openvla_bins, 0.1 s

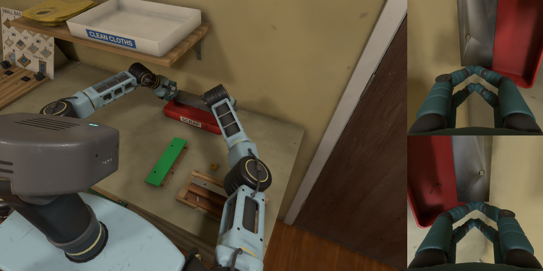R 98 -102 1010, 24 9 97, 35 -94 0, 0, tips 18 -4 130, 19 6 131, -19 4 130, -19 -6 130. L -141 -189 1099, 39 14 91, -35 94 0, 0, tips 18 5 130, 19 -6 131, -19 -5 130, -19 5 130. Base. Camera 1538, -2 -69 -72

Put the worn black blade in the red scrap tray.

128 132 132 129 127 128 0 128 128 128 128 128 128 128 128 128 128 128 128 128 132 132 129 127 128 0 128 128 128 128 128 128 128 128 128 128 128 128 128 128 128
